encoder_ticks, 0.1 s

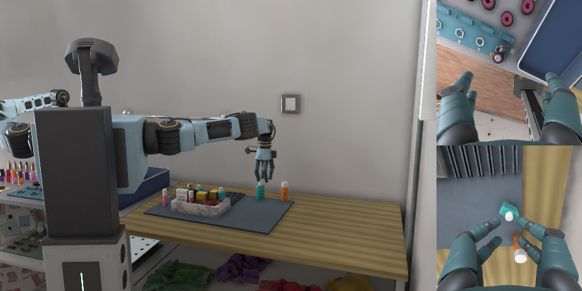R joints 104 71 -118 59 101 -80 14, 468 -588 111, 0 0 -100, 88 -47 0, 26, tips 19 -21 131, 19 21 131, -19 21 131, -19 -21 131. L joints 110 53 -99 89 -78 98 -54, 508 285 254, 0 0 -100, 0 -100 0, 112, tips 19 66 131, 19 -66 131, -19 -66 131, -19 66 131. Torso joints 660. Base. Camera -1180 -402 599, 98 1 -20, 0 -100 -2
3228,2860,709,2724,3201,1141,2204,26,19,-21,131,19,21,131,-19,21,131,-19,-21,131,3304,2655,924,3064,1161,3160,1431,112,19,66,131,19,-66,131,-19,-66,131,-19,66,131,660,0,0,2048

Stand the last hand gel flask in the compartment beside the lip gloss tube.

3209,2853,709,2714,3210,1157,2195,26,19,-21,131,19,20,131,-19,21,131,-19,-21,131,3304,2654,924,3063,1161,3160,1431,112,19,66,131,19,-66,131,-19,-66,131,-19,66,131,660,0,0,2048
